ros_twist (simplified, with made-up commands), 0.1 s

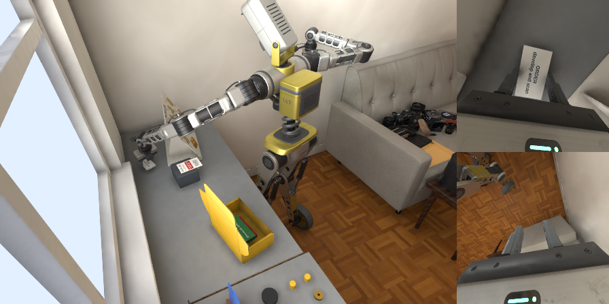R 194 -411 298, 0 0 -100, 89 -46 0, 40. L 458 605 31, 36 1 -93, 2 -100 0, 55. Base. Camera -781 958 1000, 63 -47 -62, -64 -76 -8

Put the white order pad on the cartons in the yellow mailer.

right_twist: {linear: {x: 0.000, y: 0.000, z: 0.000}, angular: {x: 0.00, y: 0.00, z: 0.00}}
right_gripper: {position: 0.040}
left_twist: {linear: {x: -0.002, y: 0.000, z: 0.166}, angular: {x: 0.00, y: 0.00, z: 0.00}}
left_gripper: {position: 0.051}
cmd_vel: {linear: {x: 0.000, y: 0.000}, angular: {z: 0.00}}
